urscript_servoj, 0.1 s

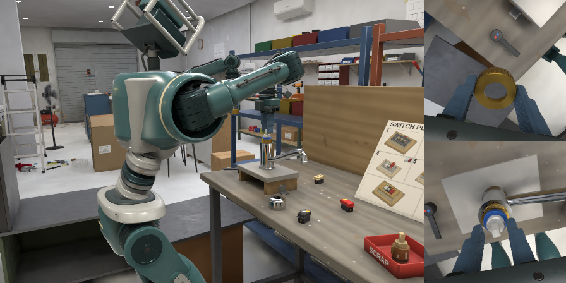R joints 109 6 -103 74 -69 86 -109, 487 22 1026, 0 -1 -100, -10 -99 1, 30. L joints 102 48 -82 90 99 -107 -24, 487 258 1086, 0 0 -100, -93 -37 0, 49. Torso joints 378. Base. Camera -336 -986 1232, 49 85 -19, 87 -50 -3
servoj([1.9054, 0.1002, -1.7947, 1.2917, -1.2019, 1.4989, -1.9022]) # right
rq_move(186) # right
servoj([1.7875, 0.8296, -1.4352, 1.5682, 1.7276, -1.8633, -0.4172]) # left
rq_move(141) # left
set_torso([0.378])
set_base([0.000, 0.000, 0.0000])

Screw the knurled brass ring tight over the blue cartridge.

servoj([1.9284, 0.1029, -1.7774, 1.2838, -1.1863, 1.5276, -1.9074]) # right
rq_move(93) # right
rq_move(165) # left
set_base([0.000, 0.000, -0.0001])
